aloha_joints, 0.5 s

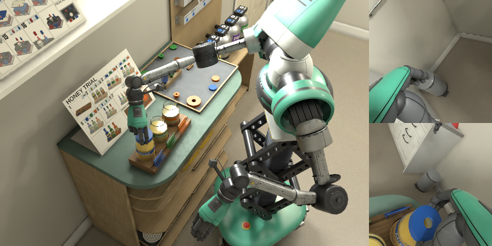R joints 75 0 -60 38 -91 77 113, 576 59 969, 1 0 -100, -10 99 0, 65, tips 16 6 124, 24 86 125, 6 85 125, -10 43 56, -22 42 51. L joints -24 40 34 133 29 -87 38, 350 455 970, -1 1 -100, -82 -57 0, 96, tips 15 12 123, 21 -106 124, 4 -106 125, -12 -107 122, -28 -104 102. Torso joints 318. Base. Camera 448 1001 2083, -3 -67 -74, -100 5 -1
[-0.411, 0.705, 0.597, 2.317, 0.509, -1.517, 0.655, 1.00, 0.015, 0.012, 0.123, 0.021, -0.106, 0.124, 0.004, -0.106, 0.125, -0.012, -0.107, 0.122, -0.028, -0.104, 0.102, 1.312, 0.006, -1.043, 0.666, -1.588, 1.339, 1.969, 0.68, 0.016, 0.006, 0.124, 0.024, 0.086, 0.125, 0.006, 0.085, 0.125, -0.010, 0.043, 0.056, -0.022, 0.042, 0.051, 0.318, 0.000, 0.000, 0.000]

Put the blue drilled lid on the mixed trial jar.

[-0.410, 0.707, 0.595, 2.316, 0.509, -1.517, 0.656, 1.00, 0.015, 0.012, 0.123, 0.021, -0.106, 0.124, 0.004, -0.106, 0.125, -0.012, -0.107, 0.122, -0.028, -0.104, 0.102, 1.301, -0.022, -1.046, 0.596, -1.586, 1.317, 1.916, 0.52, 0.017, 0.026, 0.123, 0.024, 0.076, 0.125, 0.006, 0.076, 0.124, -0.010, 0.043, 0.056, -0.021, 0.041, 0.051, 0.318, 0.000, 0.000, 0.000]
